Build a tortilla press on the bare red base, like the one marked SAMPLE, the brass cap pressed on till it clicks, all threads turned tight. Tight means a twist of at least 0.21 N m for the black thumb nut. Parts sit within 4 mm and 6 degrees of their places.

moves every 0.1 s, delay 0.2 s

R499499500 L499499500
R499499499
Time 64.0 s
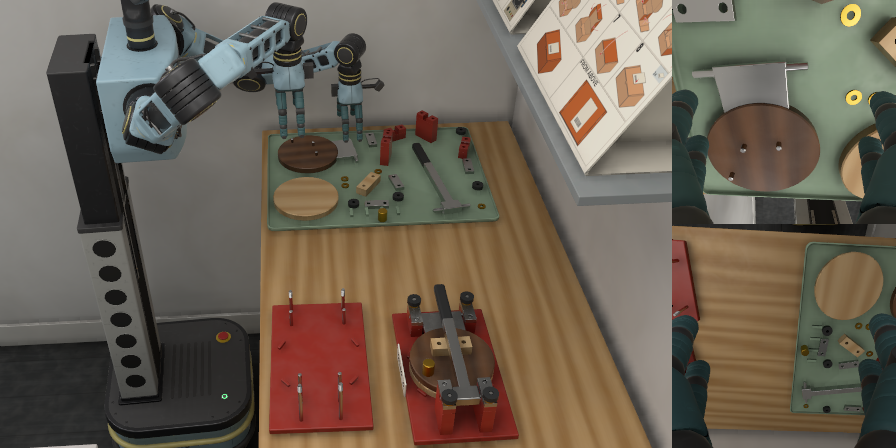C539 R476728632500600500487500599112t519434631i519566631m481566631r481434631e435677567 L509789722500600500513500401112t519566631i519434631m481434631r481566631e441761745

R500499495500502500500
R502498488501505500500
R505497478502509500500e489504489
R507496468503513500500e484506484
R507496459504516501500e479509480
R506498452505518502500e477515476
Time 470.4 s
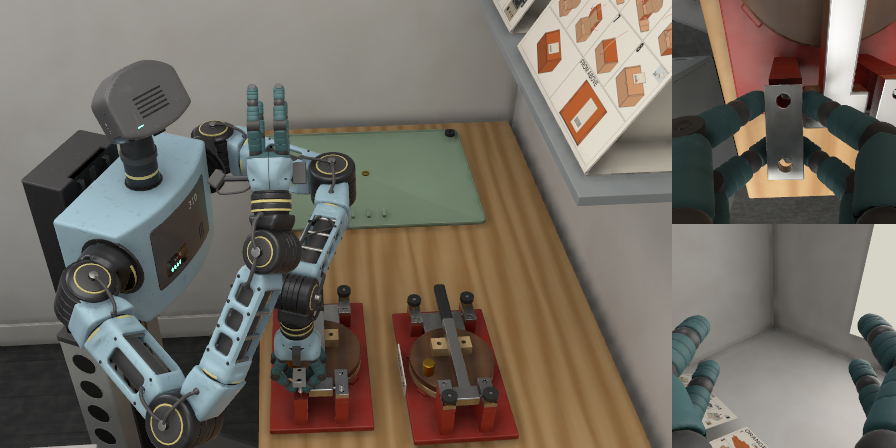C539 R477649510497425565503434425099t519442631i519558631m481558631r481442631e443752447 L484791500500600500600500500019t519517631i519482631m481489629r481513629e499732575

hold
L501501500
L502501501
L501501502500499500500e500498500
Le500497500
L499501502
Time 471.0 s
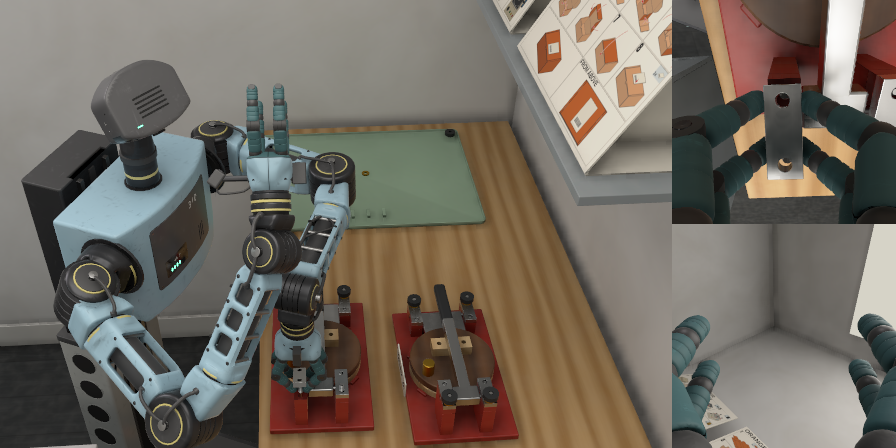C539 R477649510497425565503434425099t519442631i519558631m481558631r481442631e443752448 L484791500500600500600500501019t519517631i519482631m481488629r481513629e499731575

L498501502499501500500
L497501502499503500500
L497500501
L497500499
L497499498500499500500i500517494m500503499r500496499
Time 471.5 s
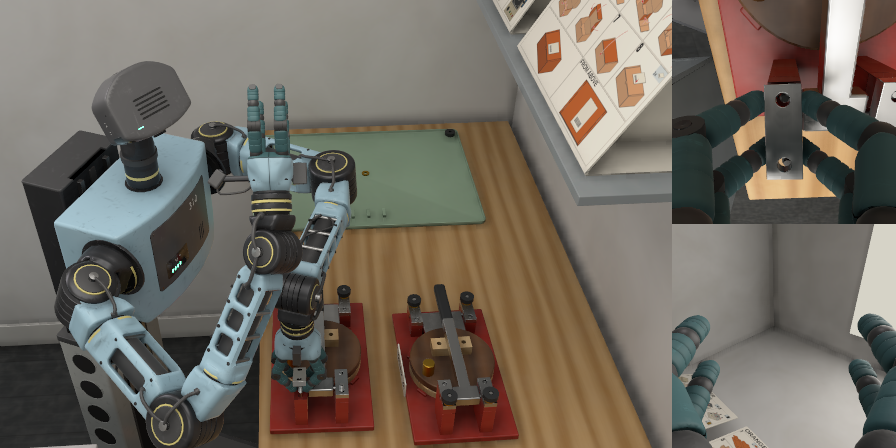C539 R477649511497425566503434425099t519442631i519558631m481558631r481442631e443752447 L484792500500600500600500499019t519517631i519482631m481489629r481512629e499731576

L497499497500498500500
L498499497500497500500
L499500497499499500500
L500500497499501500500
L500499497499503500500
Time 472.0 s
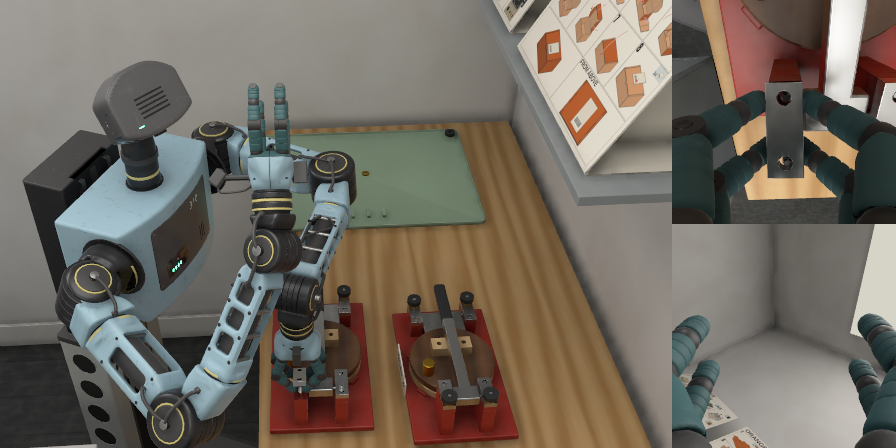C539 R477649511497425566503434425099t519442631i519558631m481558631r481442631e443752448 L484792500500600500600500501019t519517631i519483631m481489629r481513629e498731575

L501499498
L501499499
L501499499500499500500t499489496m501502499r501495498
L500499499
L498499499
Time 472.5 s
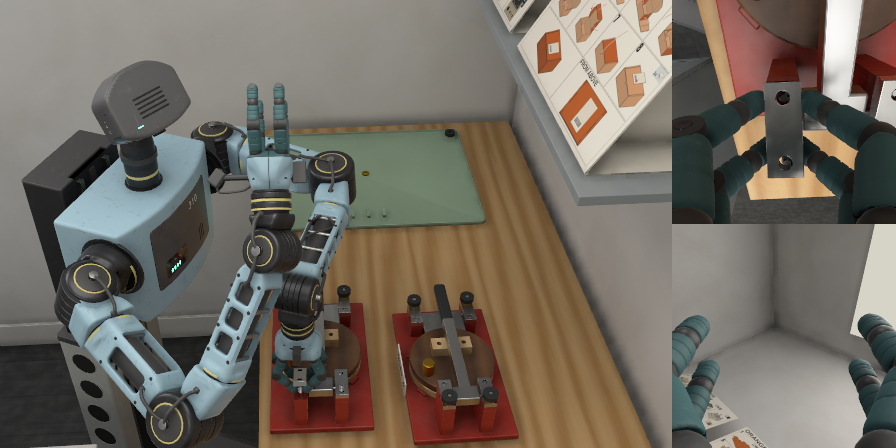C539 R477649511497425566503434425099t519442631i519558631m481558631r481442631e443752447 L485792500500600500600500499019t519517631i519482631m481489629r481512629e499731575

L498500499i501517493m501503499r501497499
hold
L498500499
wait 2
L498495499
L498490498
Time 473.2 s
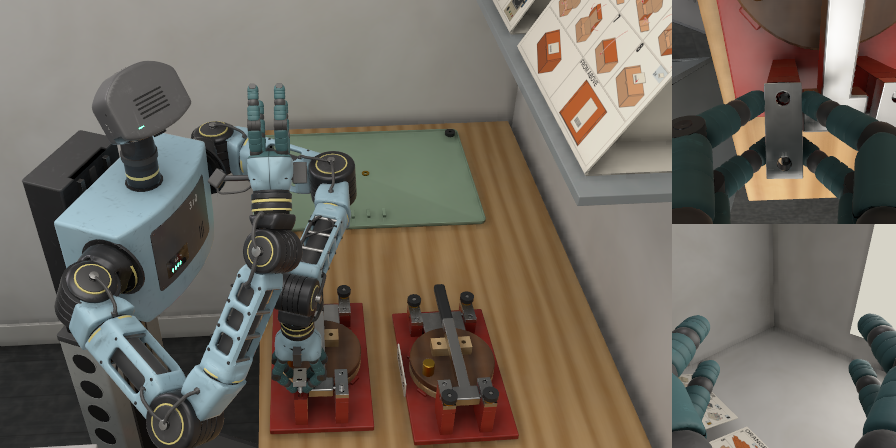C539 R477649511497425566503434425099t519442631i519558631m481558631r481442631e443752447 L484792500500600500600500500019t519517631i519482631m481489629r481512629e499731575

L499482497
L499476497
L499473497i501517493m501501500r501497499
L499474498
L499482499
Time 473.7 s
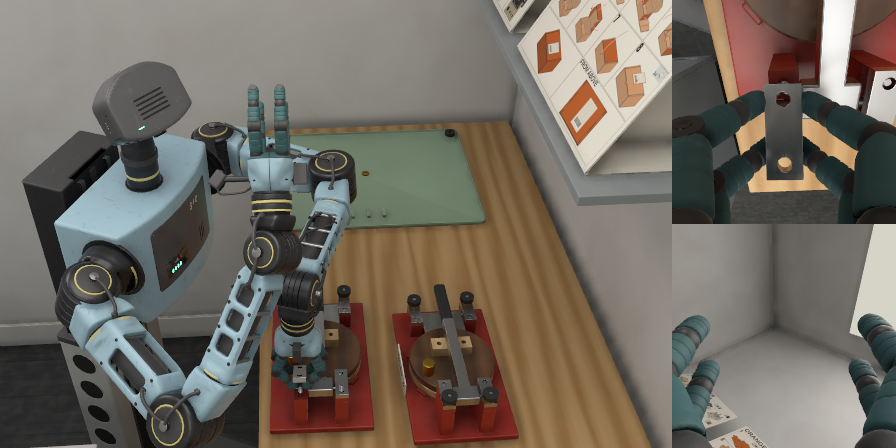C539 R477649510497424565503435424099t519442631i519558631m481558631r481442631e443752447 L484786499500600500600500500019t518517631i519482631m481489629r481512629e498728574

Li501517493m501502499r501499500
hold
hold
hold
L499499502
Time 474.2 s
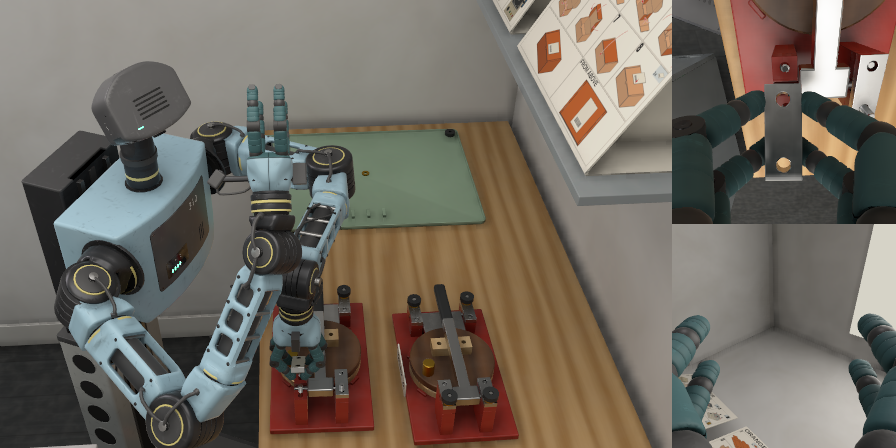C539 R477649510497424565503434425099t519442631i519558631m481558631r481442631e443752447 L484780498500600500600500500019t518517631i519482631m481489629r481511629e498726574

hold
L500504503
L501512505
L501517506
L500516505e502504503
L499515503
L499516502
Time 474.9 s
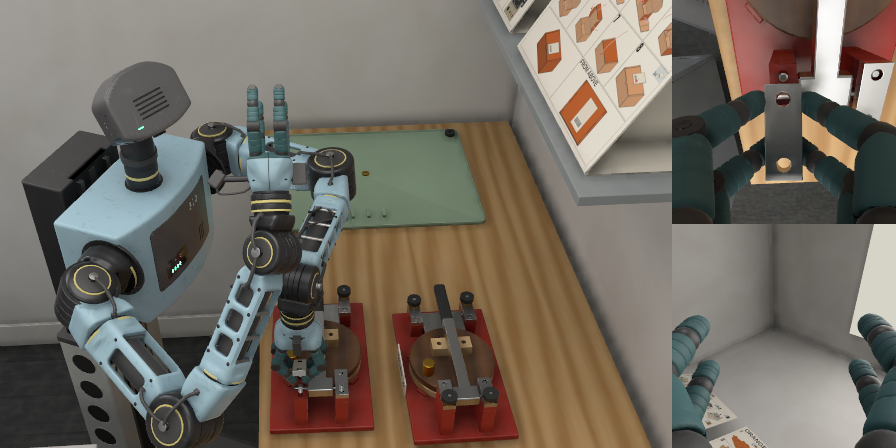C539 R477649510497424565503434425099t519442631i519558631m481558631r481442631e443752447 L485785499500600500600500500019t518517631i519482631m481489629r481511629e499728575

L499516502500500499500
L498513501
L497508501
L498504501
L498503501
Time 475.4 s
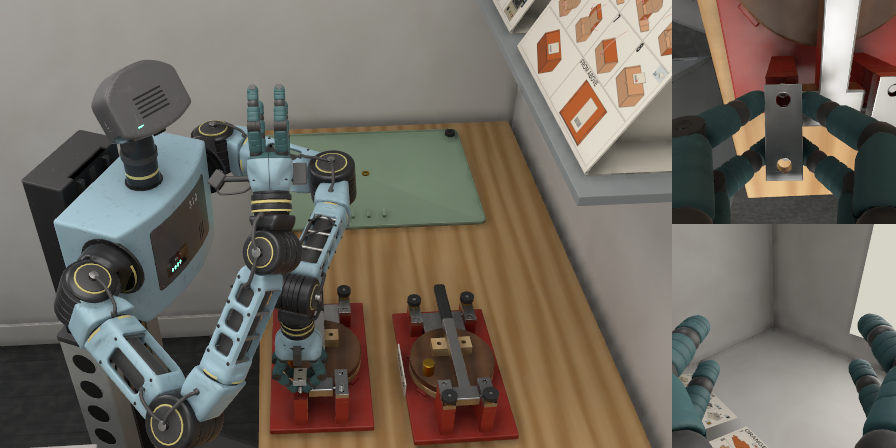C539 R477649510497424565503434425099t519442631i519558631m481558631r481442631e443752448 L485791500500600500600500500019t518517631i519483631m481489629r481512630e498730575

hold
hold
L500500501498500503500
L501498502497500506500
L501500502
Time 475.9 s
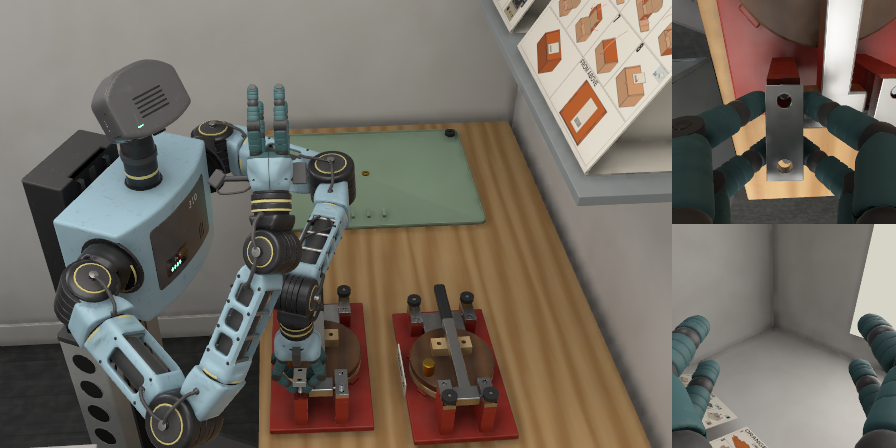C539 R477649510497425565503434425099t519442631i519558631m481558631r481442631e443752448 L484791500500600500600500500019t518517631i519483630m481489629r481513630e499731575

L500503502499500503500
L499504501
hold
L499503501
hold
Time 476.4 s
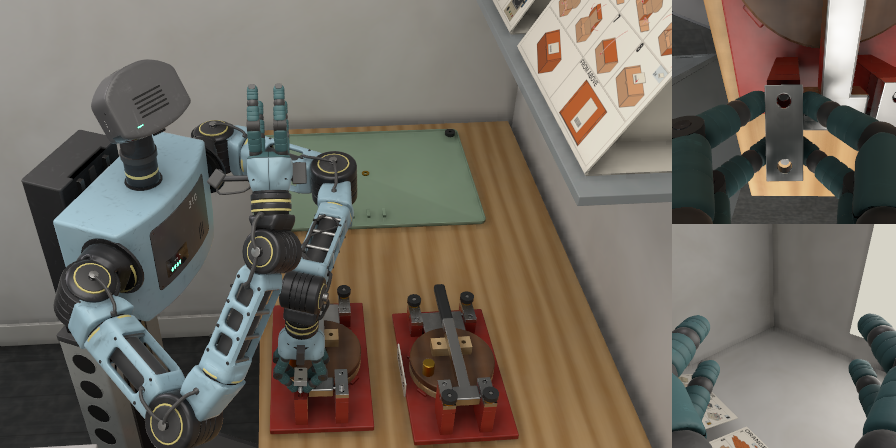C539 R477649511497425566503434425099t519442631i519558631m481558631r481442631e443752447 L485792500495600498600505500019t518517631i519483630m481489629r481512630e499732576

hold
L500501501
L501500500
L501500501499499500500
L500500502499498500500
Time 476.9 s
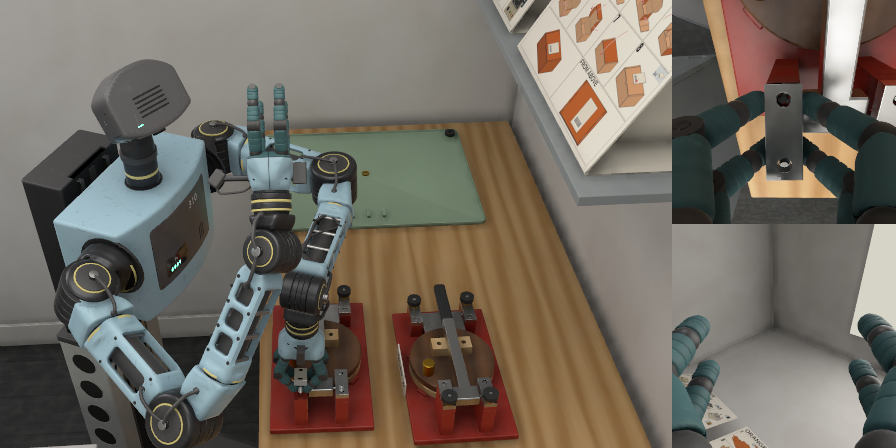C539 R477649511497425566503434425099t519442631i519558631m481558631r481442631e443752448 L485792500495600499600505500019t518517631i519482631m481489629r481512630e499732577

L499500502
L498500502500501500500
L497500501500503500500
L496500500
hold
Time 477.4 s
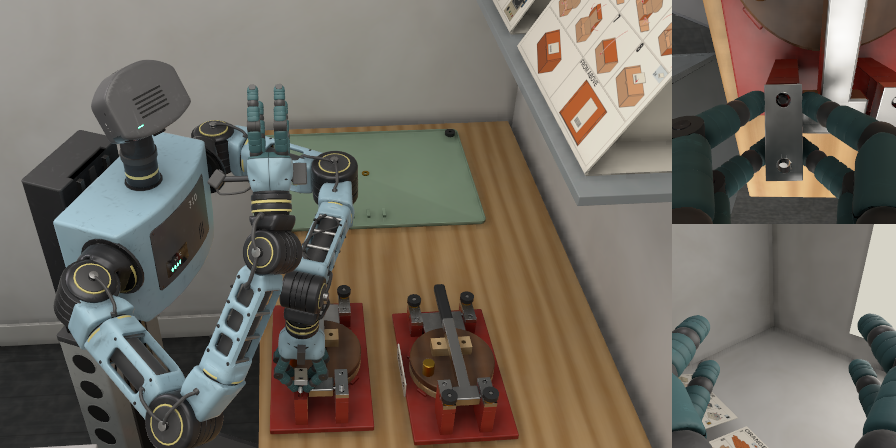C539 R477649510497424565503434425099t519442631i519558631m481558631r481442631e443752447 L485792501495600498600505500019t518517631i519482631m481489629r481512629e500732577

L497500499499499500500
L498500498499498501500
L499500497500497501500
L499500497500499501500
L500500497500501500500
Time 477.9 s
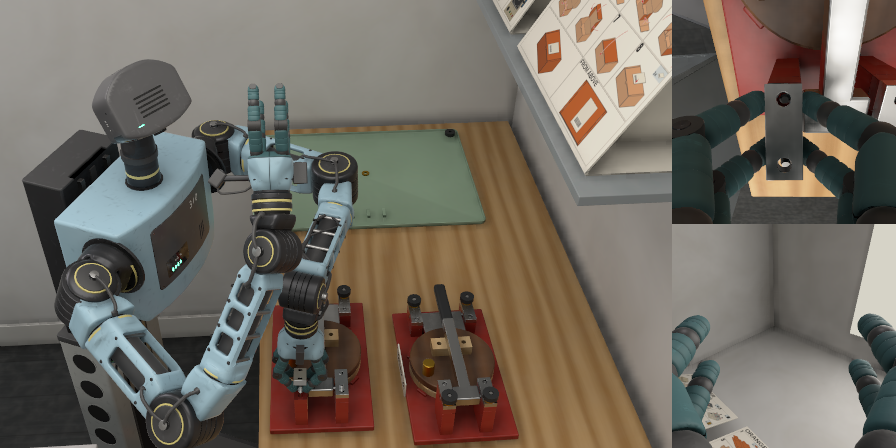C539 R477649511497425566503434425099t519442631i519558631m481558631r481442631e443752448 L485792500495600498600505501019t518517631i519482631m481489629r481512630e499732577

L501500498499502500500
L501500499499503500500
L501500500499501500500
L501500500499499500500
L500500500
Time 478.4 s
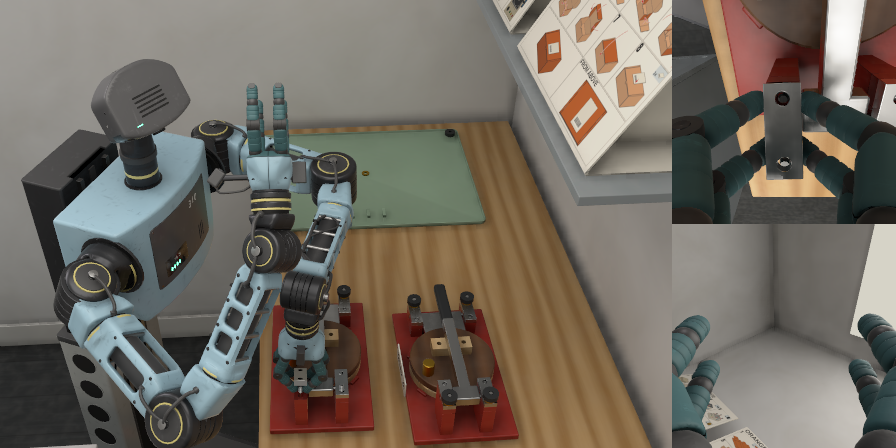C539 R477649511497425566503434425099t519442631i519558631m481558631r481442631e443752448 L485792500495600498600505499019t519516630i519482631m481489629r481512630e499732577

L499500500
L499501500
L499503500500500500500
hold
hold
hold
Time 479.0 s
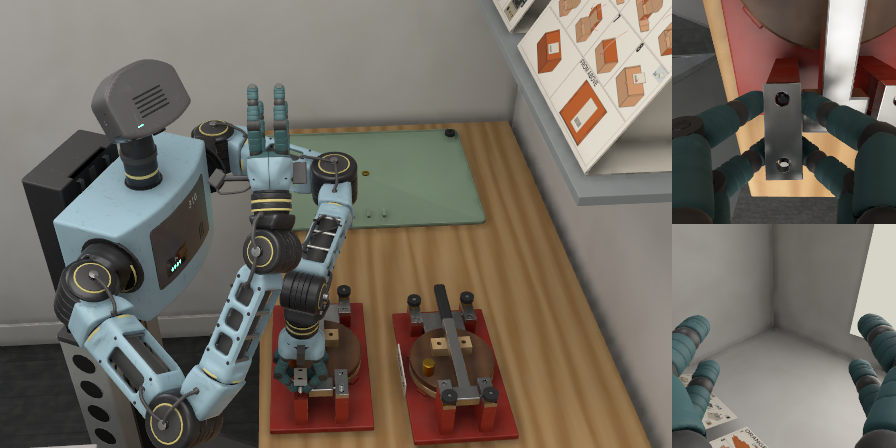C539 R477649511497425566503434425099t519442631i519558631m481558631r481442631e443752448 L485792500495600498600505500019t518516630i519482631m481489629r481512629e499733577

L499498500
L499493500
L499485498
L500477497
L499473497
L499474498e498486498
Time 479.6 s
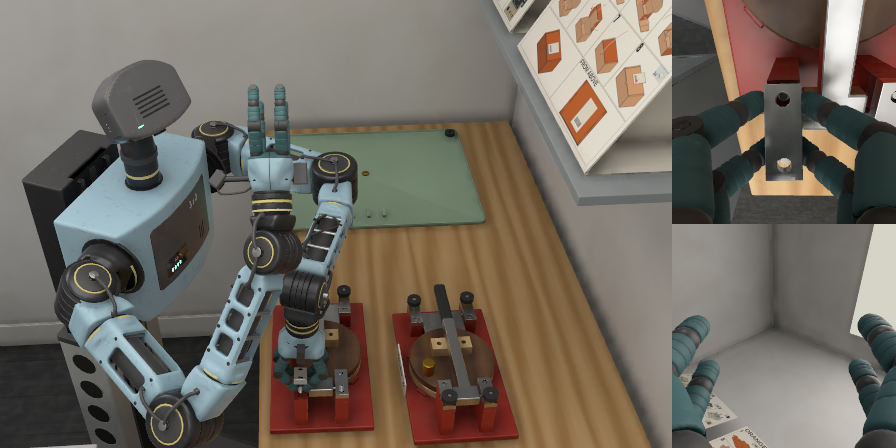C539 R477649510497424565503434425099t519442631i519558631m481558631r481442631e443752447 L485789500495600498600505500019t518516631i519482631m481489629r481512629e499731576

L500481499
hold
hold
hold
hold
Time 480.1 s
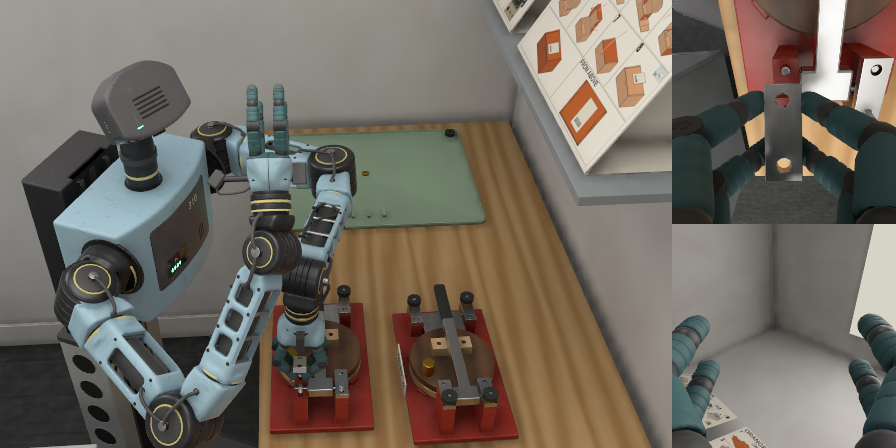C539 R477649510497424565503434425099t519442631i519558631m481558631r481442631e443752447 L485781499495600498600505500019t518516631i519482631m481489629r481511629e499727576

Lt500489496i500518493r501500500
hold
L499499503
hold
L500500503
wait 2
L499499501
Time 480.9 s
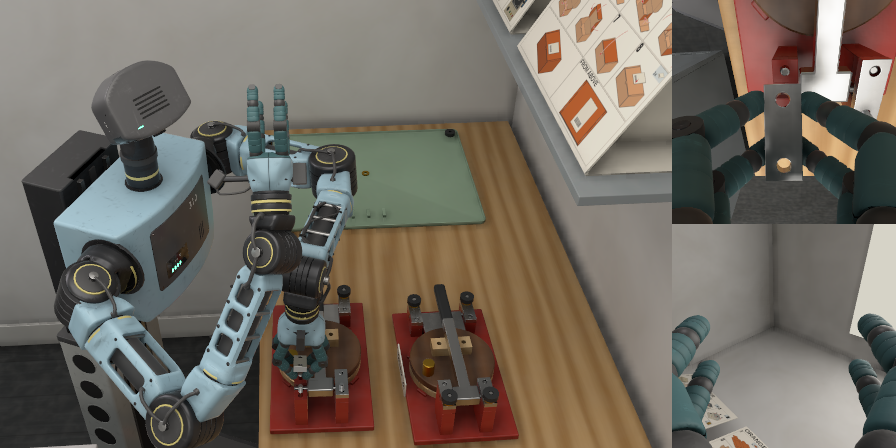C539 R477649510497424565503434425099t519442631i519558631m481558631r481442631e443752447 L485781499495600498600505500019t518516631i519482631m481489629r481512629e499727576

hold
L498504501
L498512502
L498517502500501500500
L498516502
L498514501
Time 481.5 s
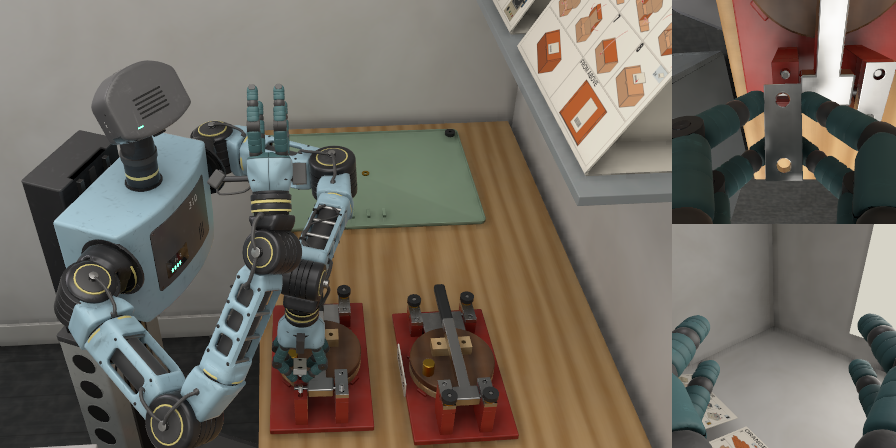C539 R477649510497424565503434425099t519442631i519558631m481558631r481442631e443752447 L485785499495600498600505500019t518516631i519482631m481489629r481512629e499729576

L499515501
L499516501
L498513502
L497508502
hold
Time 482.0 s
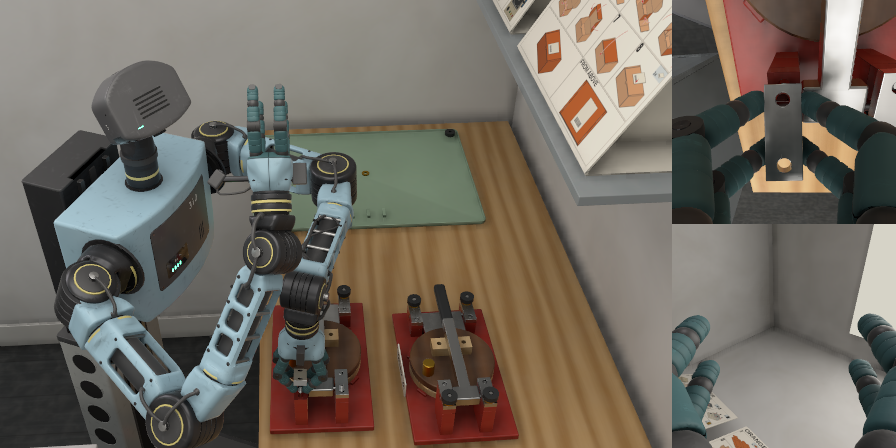C539 R477649510497424565503434425099t519442631i519558631m481558631r481442631e443752447 L485791499495600498600505499018t518516631i519482630m481489629r481513630e499732576

hold
Lt500488495m500501500r500497499
hold
hold
L499500501
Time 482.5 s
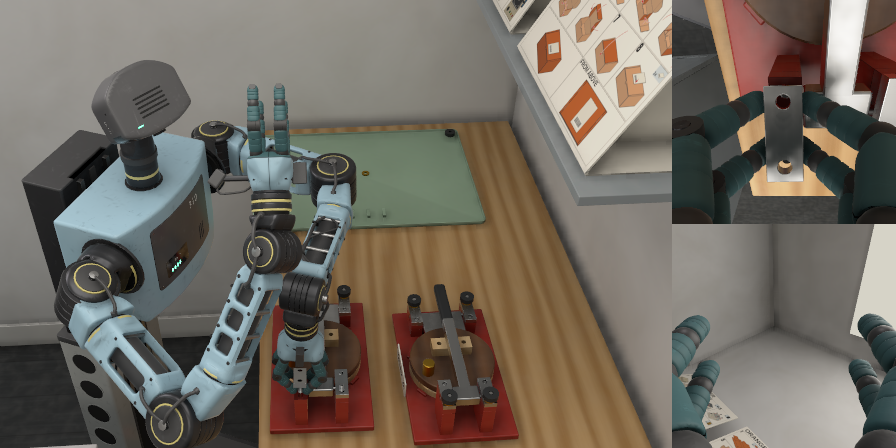C539 R477649511497425566503434425099t519442631i519558631m481558631r481442631e443752448 L484792499495600499600505499018t519517630i519482630m481489629r481513630e499733576

L499499501499501500500
L499501501
L499503501
hold
L499503501
hold
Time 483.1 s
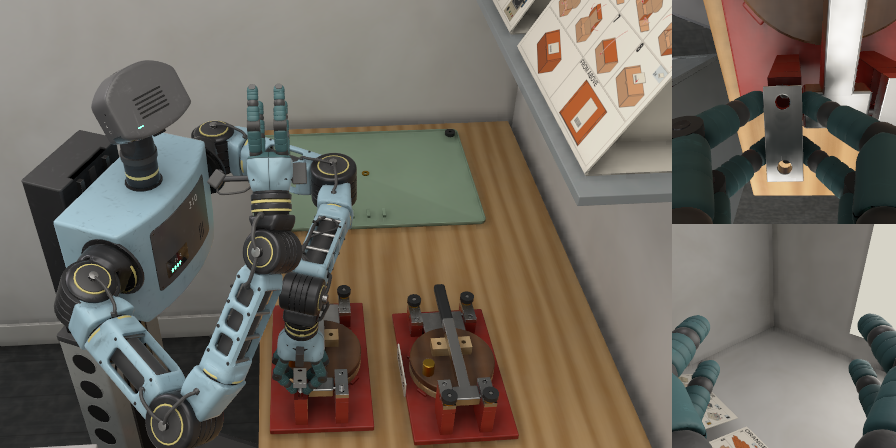C539 R477649511497425566503434425099t519442631i519558631m481558631r481442631e443752447 L484792500495600498600505499018t519516630i519482630m481489629r481513630e499733576

hold
L500502501
L501501501
L501500502500499500500
L500500503
L498501503
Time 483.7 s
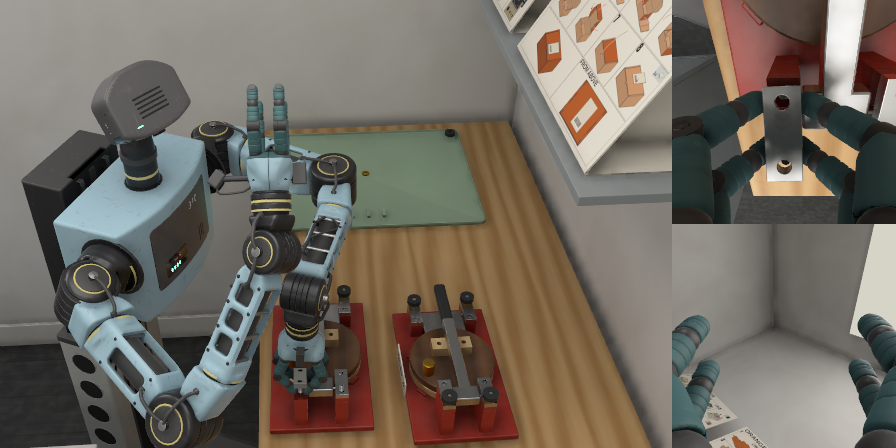C539 R477649510497424565503434425099t519442631i519558631m481558631r481442631e443752447 L485792500495600498600505499019t519516630i519482630m481489630r481513630e499733576

L497501502499501500500
L497500501499503500500
L496500500
hold
L497500498500499500500
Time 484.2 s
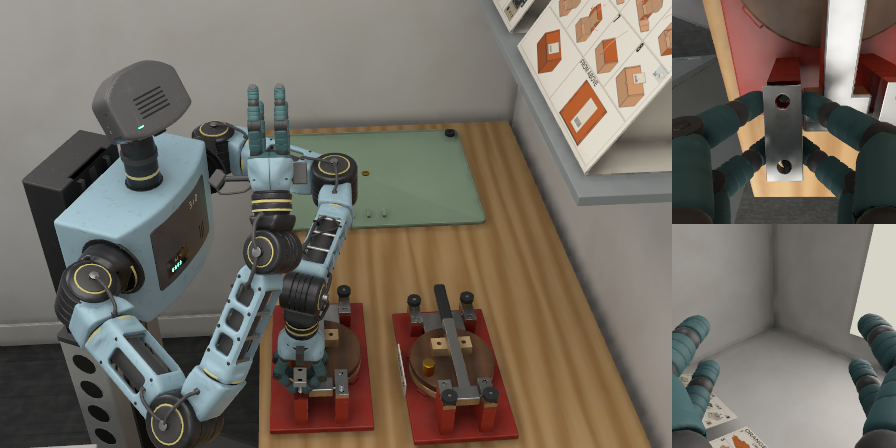C539 R477649511497425566503434425099t519442631i519558631m481558631r481442631e443752447 L484792500495600498600505497019t519516630i519482630m481489630r481513630e499733576

L497500498500498500500
L498500497500497500500
L499500497500499500500
L500500497499501500500
L500500498499503500500
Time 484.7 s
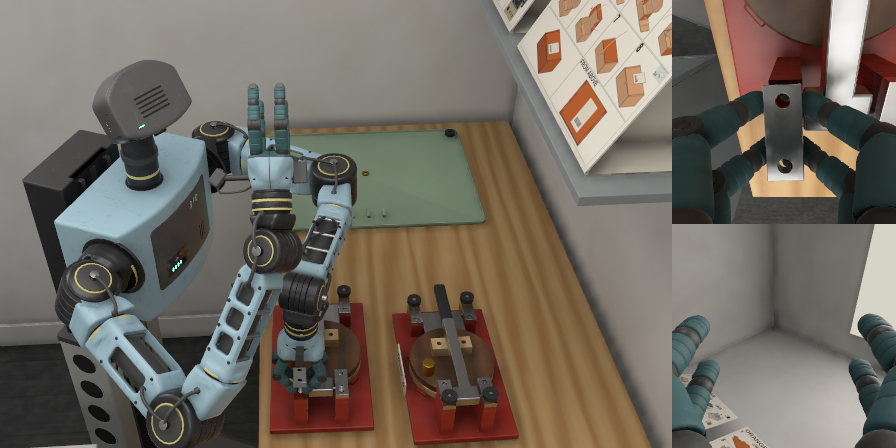C539 R477649511497425566503434425099t519442631i519558631m481558631r481442631e443752447 L484792500495600499600505500019t519516630i519482630m481489630r481513630e499733576

L501500499499503500500
L501501500
L501501501500500500500
L499501501500499500500
L498501501
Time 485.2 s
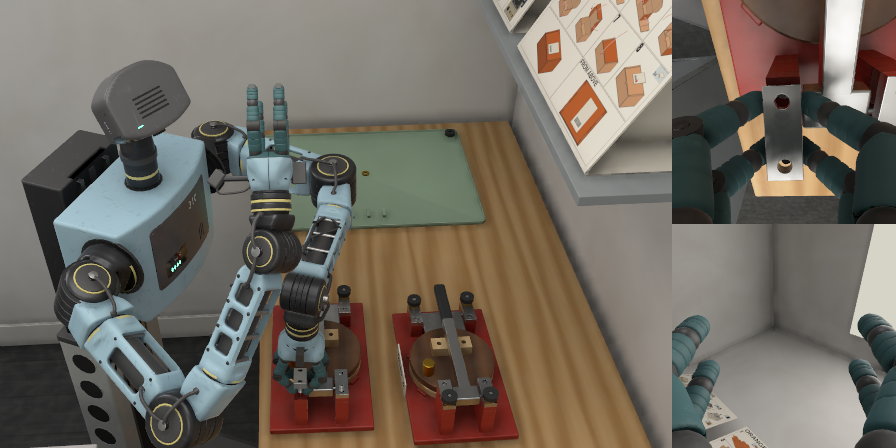C539 R477649510497425566503434425099t519442631i519558631m481558631r481442631e443752447 L485792500495600499600505497019t519516630i519482630m481489630r481513630e499733576

hold
L498502501499500500500
hold
hold
hold
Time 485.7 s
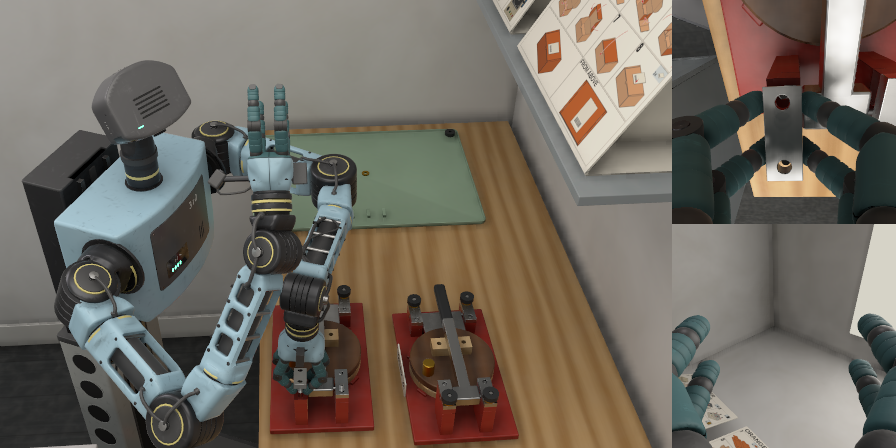C539 R477649510497425565503434425099t519442631i519558631m481558631r481442631e443752447 L485792500495600499600505498019t519516630i519482630m481489630r481513630e499733576

L498498501e501497500
L498493501e500494500
L498485500t500489497m500502499r501497499
L499478499
L499473499
L499473499500501500500
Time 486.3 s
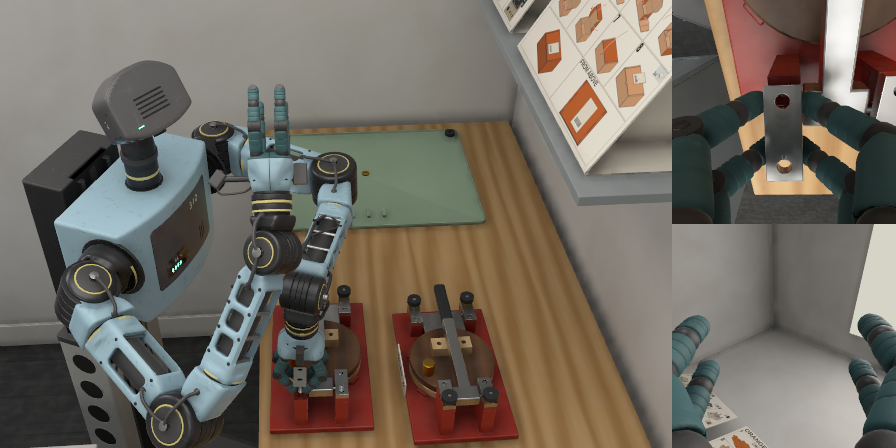C539 R477649510497424565503434425099t519442631i519558631m481558631r481442631e443752447 L484789499494600498600505498019t519517630i519482630m481489629r481513630e499730576

L499481500
hold
L500497501
hold
hold
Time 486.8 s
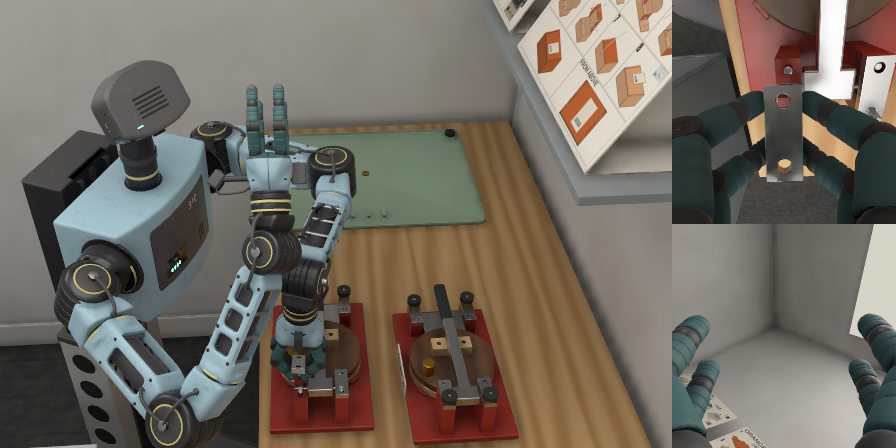C539 R477649510497424565503434425099t519442631i519558631m481558631r481442631e443752447 L484781499494600498600506497019t519517631i519482630m481489629r481512629e499728575

L503499516
L508499531
L512499546500500499500e516497542
L515499553
L515500557
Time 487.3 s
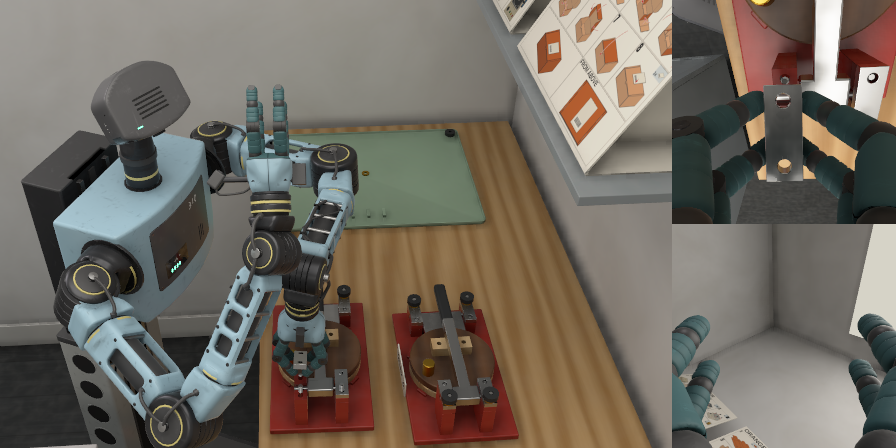C539 R477649510497424565503434425099t519442631i519558631m481558631r481442631e443752447 L486781505495600498600505497019t519517631i519482630m481489629r481512629e502727584

L515500557501500499500
L514500557
L515499557e501499556
L515499558501500499500e497500558
L515499558e492498556
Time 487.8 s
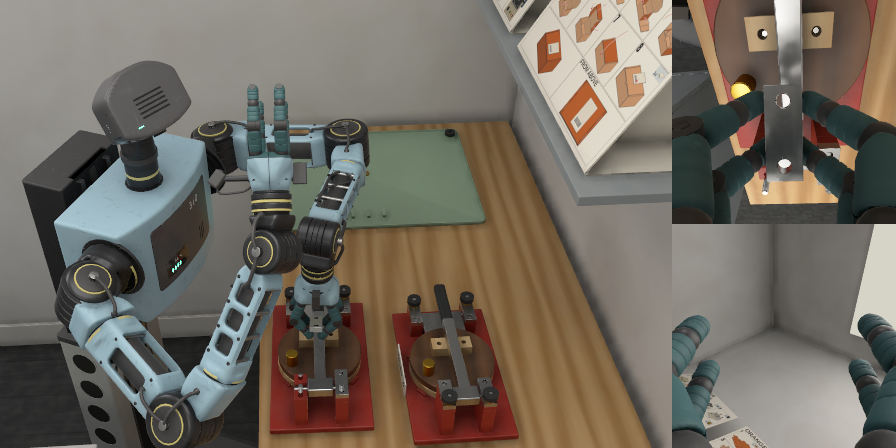C539 R477649510497425566503434425099t519442631i519558631m481558631r481442631e443752447 L493781529496600498600503497019t519517631i519482630m481489629r481512629e506728608

L514500558
L514500557502500499500
L515500557
L515503556
L514510554
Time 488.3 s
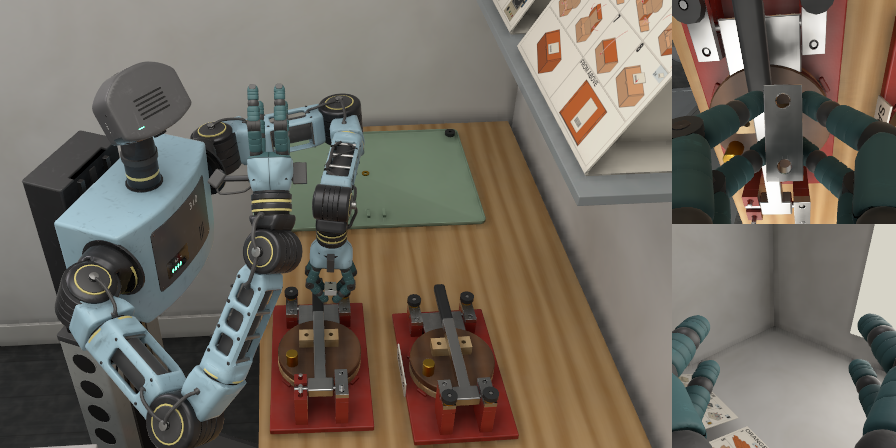C539 R477649511497425566503434425099t519442631i519558631m481558631r481442631e443752447 L500781554498600498600502497019t519517631i519482630m481489629r481512629e500728634

L513518552501500499500
L512528548e472508538
L511536543
L509541538501500499500
L508544534i501518493r501499500
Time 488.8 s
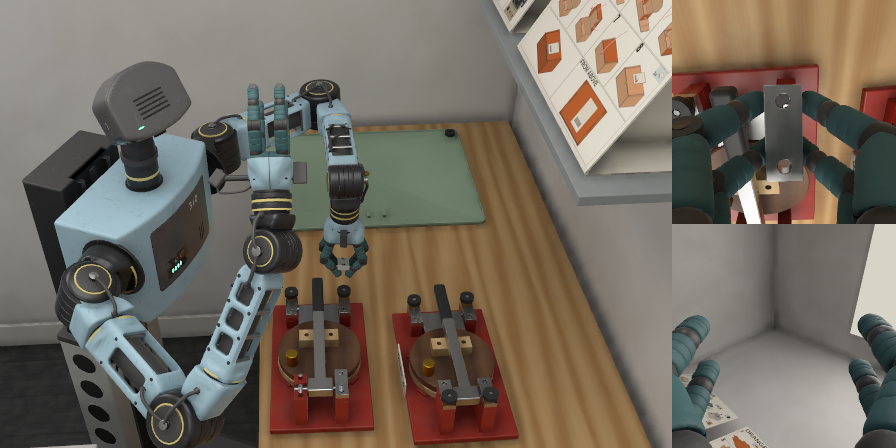C539 R477649511497425566503434425099t519442631i519558631m481558631r481442631e443752447 L506789577499600499600501497019t519517631i519482630m481489629r481512629e487732653

L507541530
L505534525501500499500
L503521516
hold
hold
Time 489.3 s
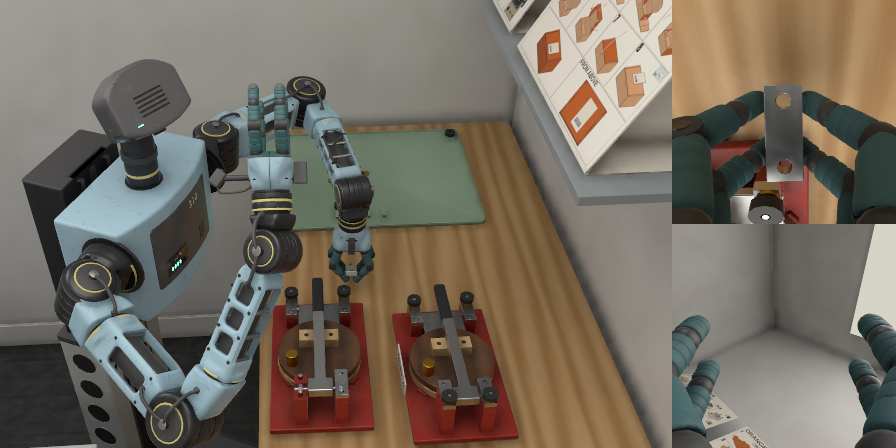C539 R477649511497425566503434425099t519442631i519558631m481558631r481442631e443752447 L509806590499600499600501497019t519517631i519482630m481489629r481512630e480736660

hold
hold
Li501518493r501499499
hold
L499499499
L499499498
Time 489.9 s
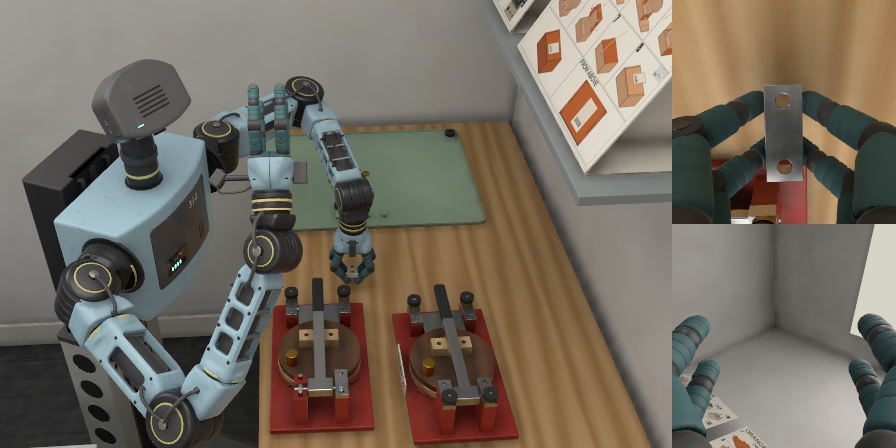C539 R477649511497425566503434425099t519442631i519558631m481558631r481442631e443752448 L510808591500600500600500497019t519517631i519482630m481489629r481512629e479736660

hold
hold
hold
L498506500
L498513500
L499516500
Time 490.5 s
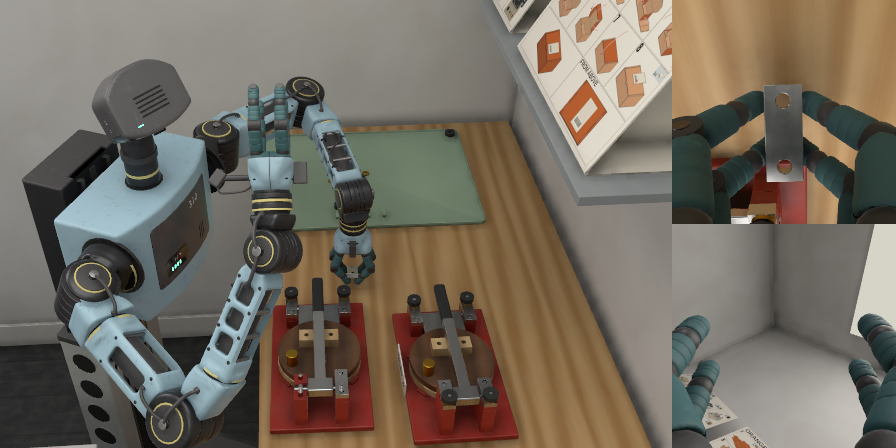C539 R477649511497425566503434425099t519442631i519558631m481558631r481442631e443752448 L510808591500600500600500497019t519517631i519482630m481489629r481512629e480736659

L499514500
L499511500
L499508499t500491497i501514495m500501500r501499500
L498505499t500497499i500505499r501500500
Lt500501500i500499500m500499500r500501500
